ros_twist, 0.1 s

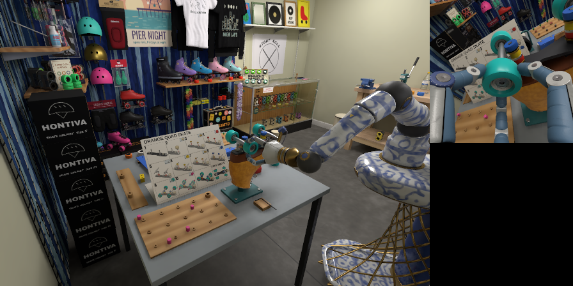R 680 224 1039, 79 -59 -17, -41 -31 -86, 52, tips 0 -33 146, 30 17 146, -31 18 146. Base. Camera 589 1066 1424, 26 -88 -40, -96 -28 0

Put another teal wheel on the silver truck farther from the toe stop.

twist: {linear: {x: 0.031, y: -0.028, z: -0.001}, angular: {x: 0.00, y: 0.00, z: 0.00}}
gripper: {position: 0.037}
thumb: {thumb_x: 0.000, thumb_y: 0.000, thumb_z: 0.000}
index: {index_x: 0.000, index_y: 0.000, index_z: 0.000}
middle: {middle_x: 0.000, middle_y: 0.000, middle_z: 0.000}
cmd_vel: {linear: {x: 0.000, y: 0.000}, angular: {z: 0.00}}
